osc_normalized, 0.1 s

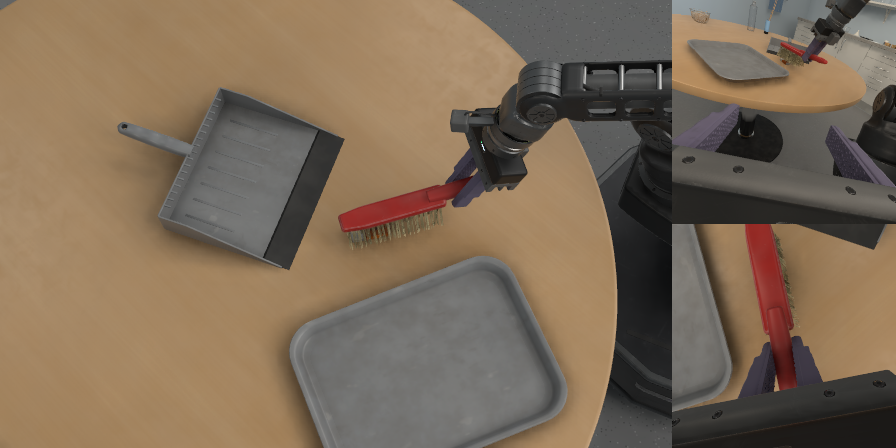R 316 -450 827, 26 -32 -91, -77 -64 0, 22. L 386 54 851, 0 -96 -27, -100 -1 4, 110. Camera 985 -222 2346, -33 -23 -92, -41 91 -8

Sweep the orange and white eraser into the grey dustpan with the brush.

[0.075, 0.015, 0.006, 0.001, 0.002, 0.053, 1.00, 0.000, 0.000, 0.000, 0.000, 0.000, 0.000, -1.00]
